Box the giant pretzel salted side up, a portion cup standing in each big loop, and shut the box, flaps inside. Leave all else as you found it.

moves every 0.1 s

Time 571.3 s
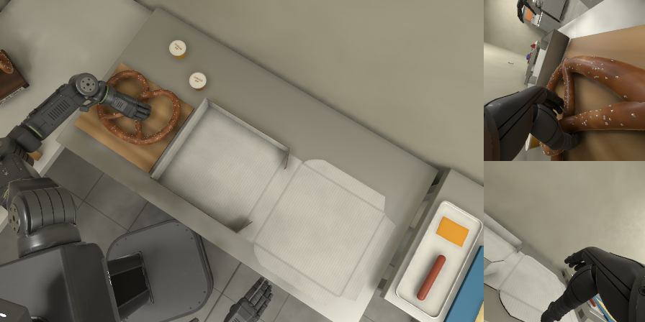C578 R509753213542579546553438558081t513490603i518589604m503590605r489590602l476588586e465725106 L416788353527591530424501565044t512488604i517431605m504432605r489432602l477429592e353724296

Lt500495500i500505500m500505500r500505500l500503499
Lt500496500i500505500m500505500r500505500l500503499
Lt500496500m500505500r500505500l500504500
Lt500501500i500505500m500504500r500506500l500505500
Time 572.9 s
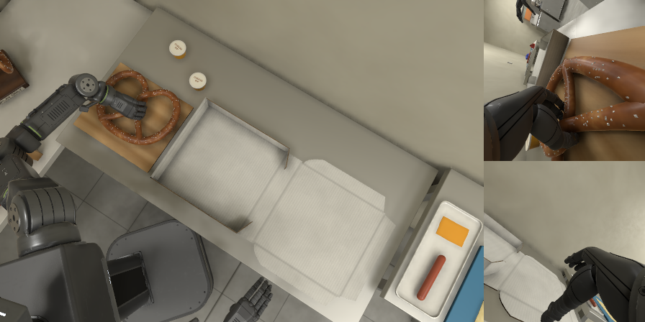C578 R508753213542579546553438558081t513490603i518589604m503590605r489590602l476588586e465725106 L415787353527591531424500565028t512488604i517442605m504452605r489452602l476452592e353724296

Lt501493500i500502500m500500499l500499500
Lt501484498i500506499m500501499r500501500
Lt502477495i500510497m500503497r501502499
Lt502477495i500511497m500506497r501503499
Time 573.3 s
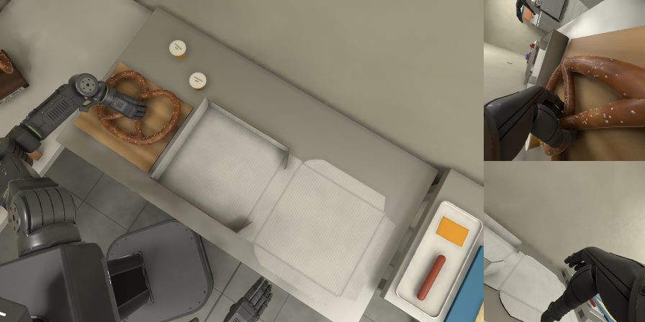C578 R508753213542579546553438558081t513490603i518589604m503590605r489590602l476588586e465725106 L415787353527591531424500565022t513483604i517443605m503453605r490451602l476451592e353724296

Li500512497m500508497r501505498
Lt500481495i500511497l500501500
Lt500479494i500512497
L500498499t500482496i500510498m501506498r500504498
L500495499t499484497i500509498m501505498
L500489499t499485497i500508498
L500483500t499484496r500503499e493490502
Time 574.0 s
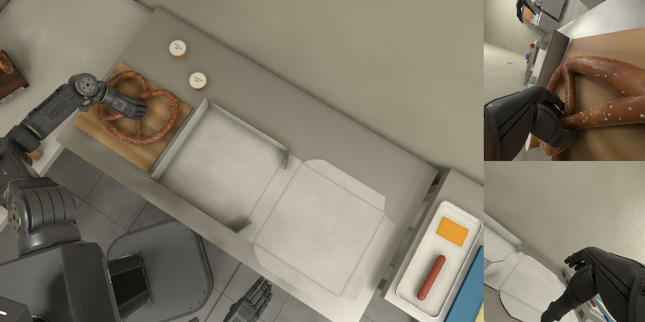C578 R508753213542579546553438558081t513490603i518589604m503590605r489590602l476588586e465725106 L415787352527591531424500565022t513483605i518444605m503454605r489452602l476452592e352724296

L500476499t499481495i499510497m501506497
L500471499t499479495i499511497
L500465498t499478494
L500462499r501504499
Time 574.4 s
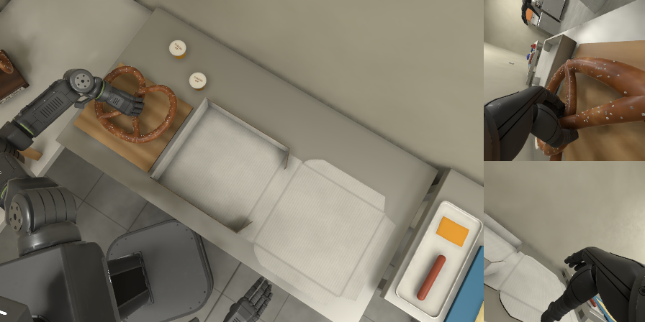C578 R508753213542579546553438558081t513490603i518589604m503590605r489590602l476588586e465725106 L415778353527591531424500565021t513483604i517444605m504454605r489452602l476452592e349719296

L500467499t499479494
L500479499
hold
hold
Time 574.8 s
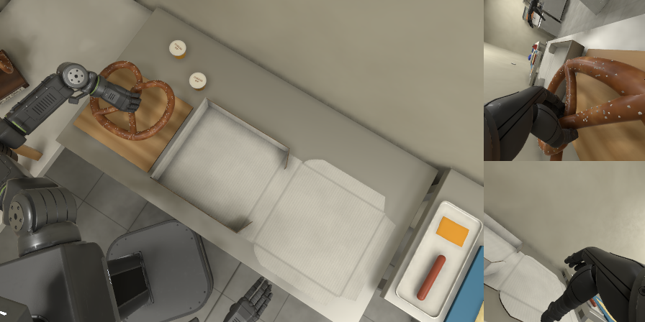C578 R508753213542579546553438558081t513490603i518589604m503590605r489590602l476588586e465725106 L416770353527591531424500565021t514482604i517444605m504454605r490452602l476452592e347717296

hold
hold
L517498487t498480494m500507496
L535498475e507512496
L549497466e510516497
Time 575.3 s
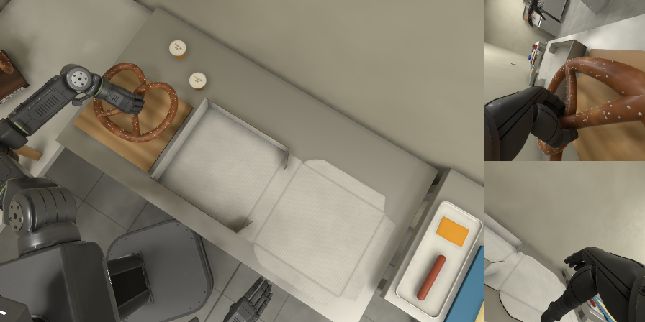C578 R508753213542579545553438558081t513490603i518589604m503590605r489590602l476588586e465725106 L420770350527591531424500565021t513482604i517444605m504454605r490452602l476452592e348718296

L553497464
L554497463
L554497463
L553497463t497480495
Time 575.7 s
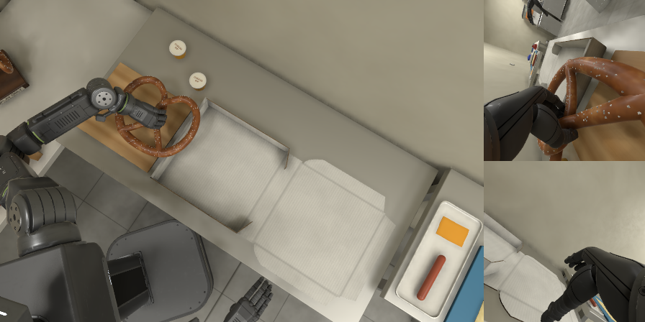C578 R509753213542579546554438558081t513490603i518589604m503590605r489590602l476588586e465725106 L438770338526591531424500565021t513482604i517444605m504454605r490452602l476452592e352722297

L553497463
L553498462
L554497462e528508523
L554497462
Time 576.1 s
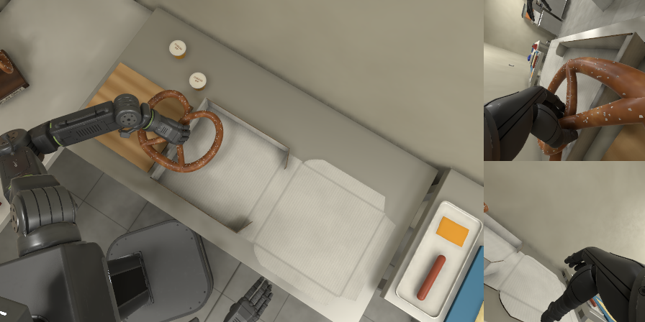C578 R509753213542579545554438558081t513490603i518589604m503590605r489590602l476588586e465725106 L457770325526591531424500565021t513483604i517445605m504454605r490452602l476452592e360726303

L553497463
L553497463
L553497463
L553497463e552527500
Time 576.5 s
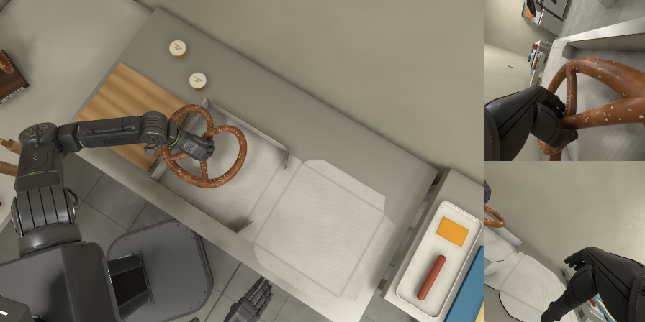C578 R509753213542579545554438558081t513490603i518589604m503590605r489590602l476588586e465725106 L475770313526591531424500565021t513483604i517445605m504454605r490452602l476452592e374732309

L550497465e552527494
L536497474t497479494m500506497
hold
hold
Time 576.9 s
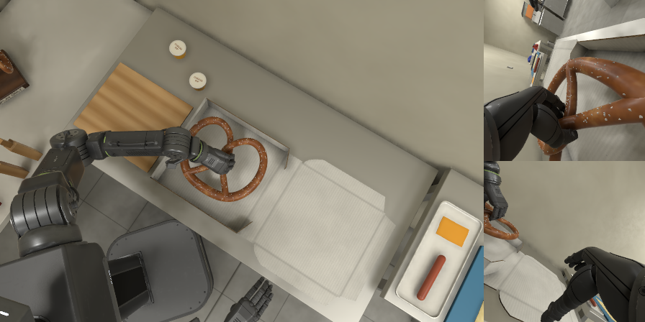C578 R509753213541579546554438558081t513490603i518589604m503590605r489590602l476588586e464725106 L488769304526591531424500565021t512482604i517445605m503454605r490452602l476452592e387739307

L500498498
hold
hold
L499514499
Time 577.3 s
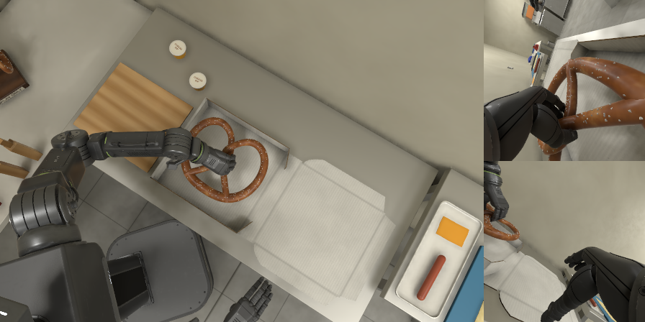C578 R509753213542579546553438558081t513490603i518589604m503590605r489590602l476588586e464725106 L488769304527591531424500565021t512482604i517445605m503454605r490452602l476452592e388739307

L498530499500499500500
L498541499
L498541499500499500500
L498535499
